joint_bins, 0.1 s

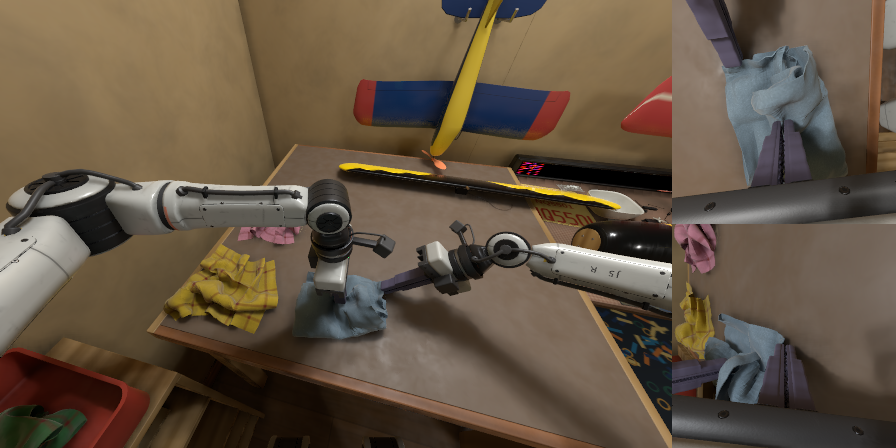R joints 69 62 -95 107 -69 37 34, 430 -125 803, 11 70 -71, -12 -70 -71, 2. L joints 83 16 -93 102 84 -81 -13, 390 -10 835, -1 -8 -100, -99 15 0, 3. Torso joints 328. Base. Head 0 45. Camera 151 0 1300, 71 0 -71, 0 -100 0

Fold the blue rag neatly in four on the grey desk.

128 128 128 127 128 128 127 0 127 125 126 121 127 127 127 0 128 128 128 128 128 128
